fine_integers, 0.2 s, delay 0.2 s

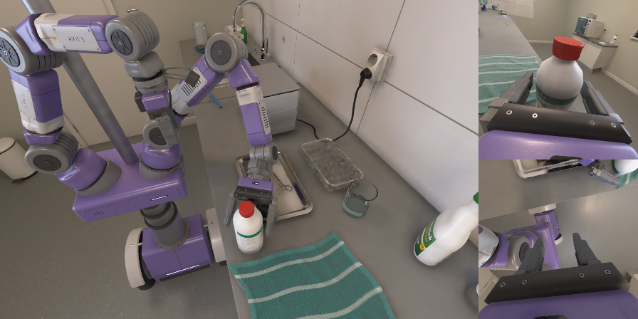R 209 225 269, 0 1 -100, 100 -2 0, 57. L 423 353 96, 85 -50 -18, -50 -86 0, 94. Camera 696 304 598, -70 12 -70, 25 96 -8
20879,22488,26900,-22327,-21946,-147,5651,42347,35304,9646,21087,-5723,17624,9400

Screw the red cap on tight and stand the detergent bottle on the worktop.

20891,22487,26928,-22329,-21946,-150,5651,37637,37995,12351,21080,-5727,17633,9400
